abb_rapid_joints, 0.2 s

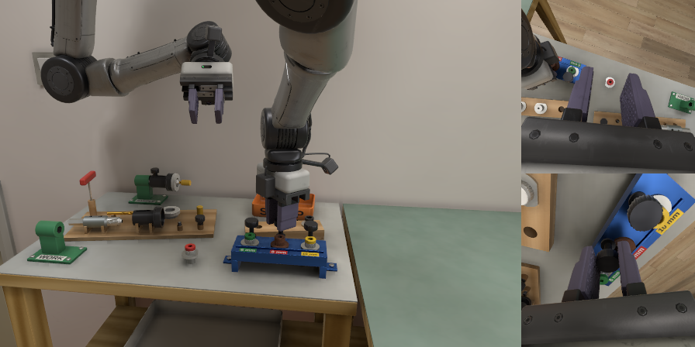R joints 57 3 -122 74 61 -53 -116, 368 27 88, 0 0 -100, 45 -89 0, 24. L joints -20 13 -13 130 54 -92 111, 235 83 282, -7 -74 -67, -100 9 0, 34. Torso joints 710. Base. Camera 246 -599 385, 12 94 -31, 99 -13 0
T_ROB_R: MoveAbsJ [56.8,2.7,-121.9,73.8,60.8,-53.3,-116.0], vmax, fine, tool0;
T_ROB_R: g_MoveTo 23.7;
T_ROB_L: MoveAbsJ [-20.2,12.6,-12.7,129.7,53.8,-91.6,111.5], vmax, fine, tool0;
T_ROB_L: g_MoveTo 33.6;
Set_torso [709.5];
Set_base [0.0,0.0,0.0];

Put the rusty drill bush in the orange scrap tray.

T_ROB_R: MoveAbsJ [60.6,0.4,-128.1,74.4,64.6,-49.4,-141.8], vmax, fine, tool0;
T_ROB_R: g_MoveTo 14.2;
Set_base [-0.1,0.0,0.0];
